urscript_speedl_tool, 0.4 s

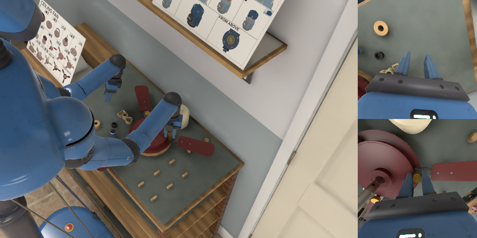R 47 1389 1035, 0 100 0, 99 0 -16, 25. L -260 1396 1253, -28 96 -5, -15 1 99, 38. Base. Camera 2284, 5 78 63, 100 -6 0

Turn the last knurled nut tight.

speedl(in_tool([0.002, 0.001, -0.002, 0.00, 0.00, 0.31]), a=5) # right
rq_move(146) # right
speedl(in_tool([0.000, 0.000, 0.000, 0.00, 0.00, 0.00]), a=5) # left
rq_move(153) # left
set_base([0.000, 0.000, 0.000])
